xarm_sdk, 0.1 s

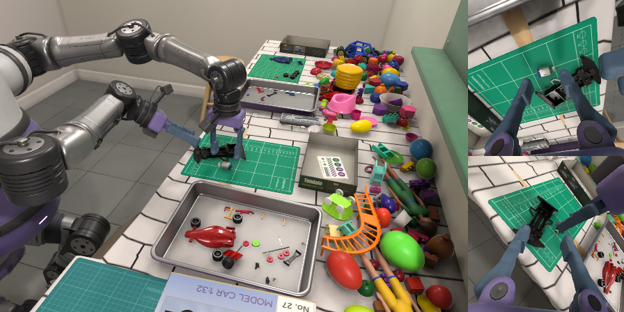R 547 142 74, 78 22 -58, 44 -86 26, 56. L 648 120 56, 0 0 -100, -98 22 0, 48. Camera 757 -616 573, -10 81 -58, 99 13 2
right.set_servo_cartesian([547.0, 142.1, 74.4, 155.5, -50.4, 46.4])
right.set_gripper_position(477)
left.set_servo_cartesian([647.6, 119.6, 56.2, 179.8, 0.0, -102.5])
left.set_gripper_position(409)

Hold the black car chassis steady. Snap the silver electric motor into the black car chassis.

right.set_servo_cartesian([556.5, 163.1, 57.4, 173.2, -60.1, 22.7])
left.set_servo_cartesian([647.2, 119.8, 56.3, 179.9, -0.1, -102.6])
